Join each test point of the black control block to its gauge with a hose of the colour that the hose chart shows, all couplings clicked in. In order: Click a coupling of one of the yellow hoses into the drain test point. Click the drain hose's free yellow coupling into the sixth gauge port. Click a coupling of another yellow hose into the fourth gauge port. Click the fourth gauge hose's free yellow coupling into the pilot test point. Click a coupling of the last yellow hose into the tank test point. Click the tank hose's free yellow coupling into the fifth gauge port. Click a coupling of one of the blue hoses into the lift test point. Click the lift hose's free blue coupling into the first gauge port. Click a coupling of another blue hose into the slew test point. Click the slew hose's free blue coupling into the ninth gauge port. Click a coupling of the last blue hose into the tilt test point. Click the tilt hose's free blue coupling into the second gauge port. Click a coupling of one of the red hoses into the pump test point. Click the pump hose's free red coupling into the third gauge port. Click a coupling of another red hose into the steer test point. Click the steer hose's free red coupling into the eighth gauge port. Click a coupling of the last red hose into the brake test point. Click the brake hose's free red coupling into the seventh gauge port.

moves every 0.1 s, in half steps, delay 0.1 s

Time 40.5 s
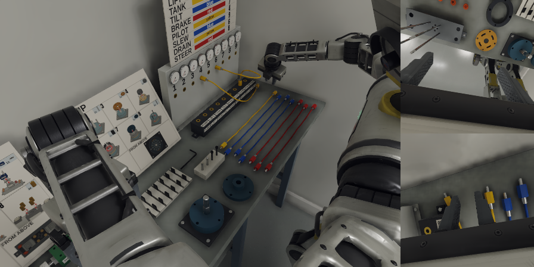C542 R571672525515586548577520439026e622606459 L455611306500600500557500582110e501556251

R438504546
R462502527
R486500509
hold
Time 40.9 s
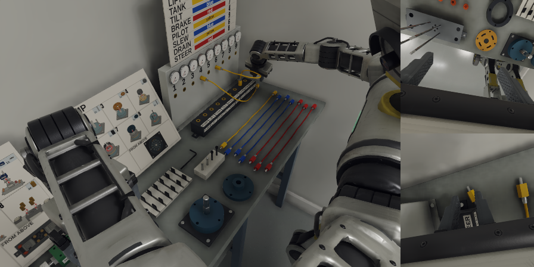C542 R560673532515586548577520439026e603610458 L455611306500600500557500582110e501556251

hold
R501522501499498501500
R501544501499498504500
R501546501
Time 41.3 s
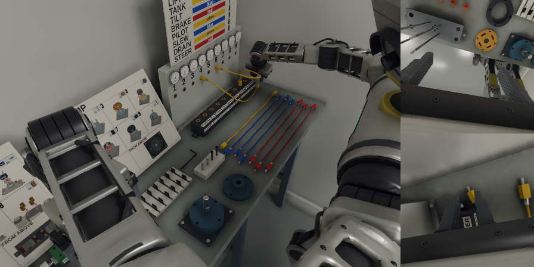C542 R560676533514587548577520440026e602610457 L455611306500600500557500582110e501556251

R500532500499498501500
R500524500
R500520500
R499516499
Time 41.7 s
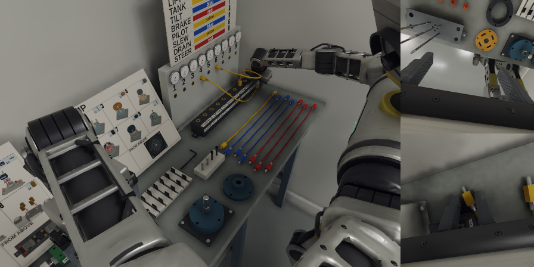C542 R561683533513587547577521440026e600614456 L455611306500600500557500582110e501556251

hold
hold
hold
R496506496499498499474
hold
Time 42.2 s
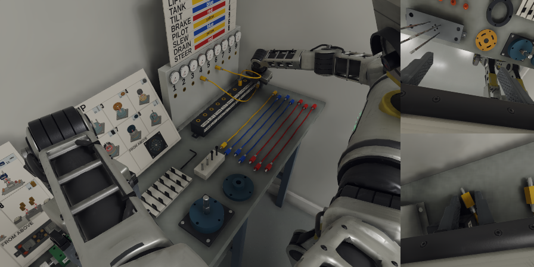C542 R561684533512587547577522440026e599614455 L455611306500600500557500582110e501556251

hold
hold
R497518497499500499500
hold
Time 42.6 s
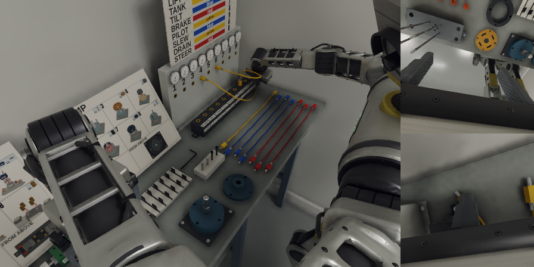C542 R561682533512587547577522440000e599614456 L455611306500600500557500582110e501556251

hold
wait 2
R497498497499500499526
R497480497
R494466497
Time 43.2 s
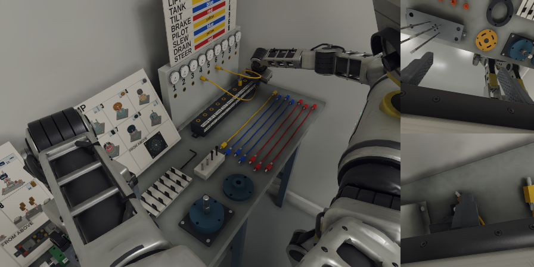C542 R561682533513587547577521440004e600614456 L455611306500600500557500582110e501556251

R500462500
R500476500
hold
hold
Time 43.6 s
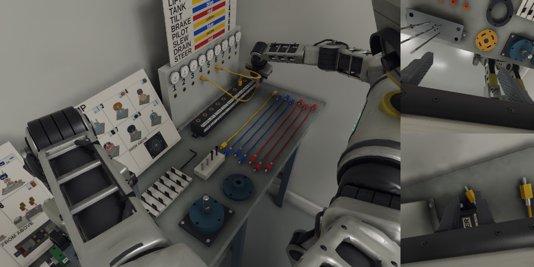C542 R560676533513587547577521440026e602611457 L455611306500600500557500582110e501556251

hold
R499512501493486504500
R499524504486474509500
R501530504489474509500
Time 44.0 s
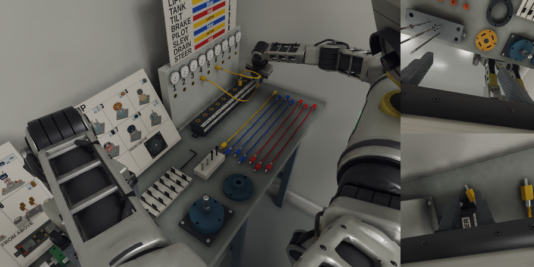C542 R560677533508589545581520445026e603611457 L455611306500600500557500582110e501556251

R500530503493480507500
R499528501496490504500
R500526500
R499516499
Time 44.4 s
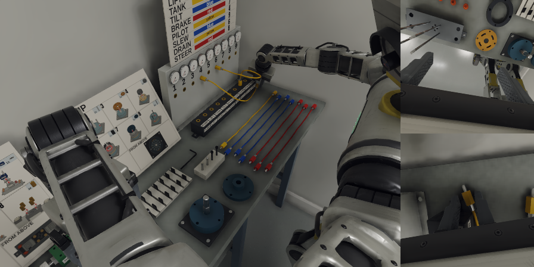C542 R560684533499592540586521454026e603613456 L455611306500600500557500582110e501556251

hold
hold
R499502499499498499474
hold
hold
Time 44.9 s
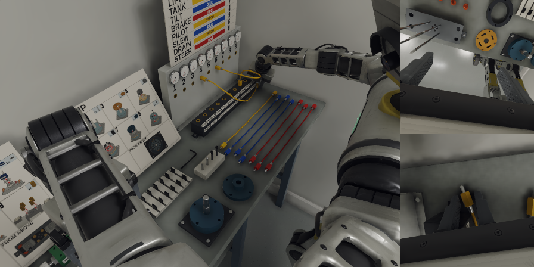C542 R560685534499592540586521454020e602614456 L455611306500600500557500582110e501556251

hold
hold
hold
R506490486499504501500
R515482467499508501500e568482514
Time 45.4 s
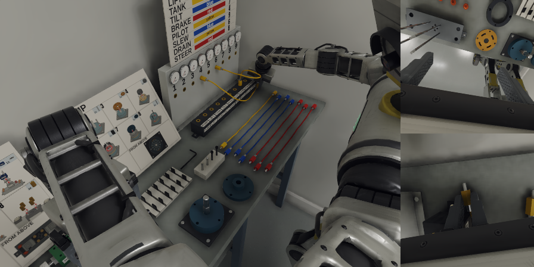C542 R560685533499592540587520454013e602614456 L455611306500600500557500582110e501556251

R521484450499514501500
R522496443499518501500
R520508460499516501500
R513518482497510500500
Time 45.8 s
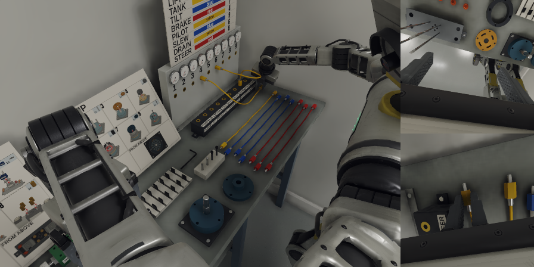C542 R564682524502592539581521446013e616611458 L455611306500600500557500582110e501556251

R504514493
hold
hold
hold
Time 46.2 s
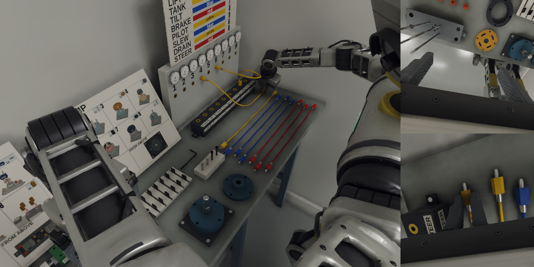C542 R566685522504592538579521442013e617612458 L455611306500600500557500582110e501556251

hold
R501498501500500500513
hold
hold
R500496500
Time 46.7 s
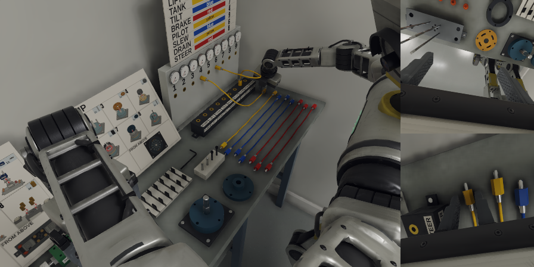C542 R566684522504592538579521442026e617612458 L455611306500600500557500582110e501556251

R501490499
R501482499501500499500
R501468501503500494500
R501460501507502487500
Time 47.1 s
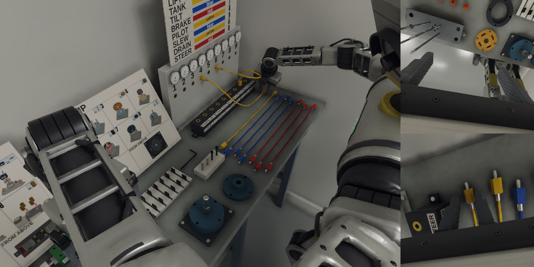C542 R566681522505592538579520442026e618611458 L455611306500600500557500582110e501556251

R503468500514504472500
R500478500520506457500
R499484501518506456500
R500488500517504463500
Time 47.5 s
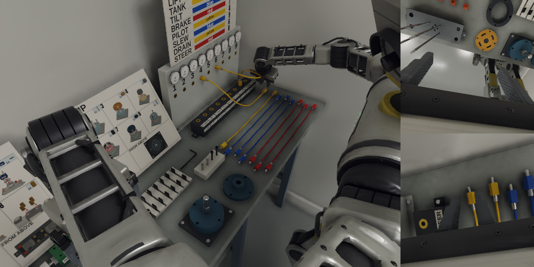C542 R566675522527584548581508441026e612610458 L455611306500600500557500582110e501556251

R501492501510502479500
R500498500
hold
R499502499500500500500
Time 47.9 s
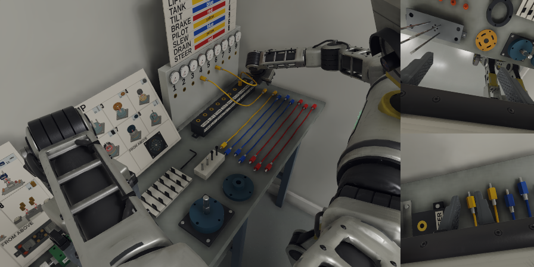C542 R566673522538577552580500440026e604611457 L455611306500600500557500582110e501556251

R500504500500500500496
R501524499500496500500
R500544497499494499500
R500546497499494499500
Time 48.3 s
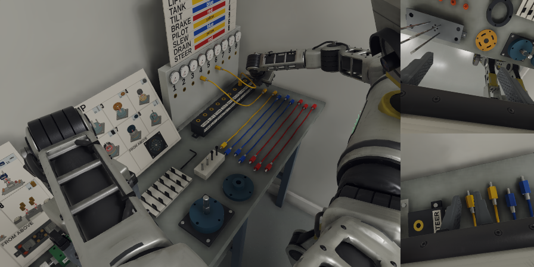C542 R567677522537577552581500442022e604612457 L455611306500600500557500582110e501556251

R500534500
R501526499
R500520500
R500512500
